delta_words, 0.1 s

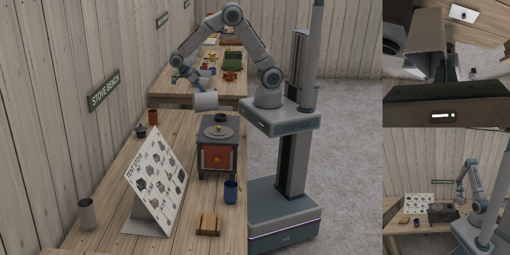R 53 669 1847, 61 79 4, -21 11 97, 3. Base. Camera 1625, -1 43 90, 100 2 0

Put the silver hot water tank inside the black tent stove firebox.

R right 48 up 19 near 17 tipnear 1 cw 12 tipright 1 close 3
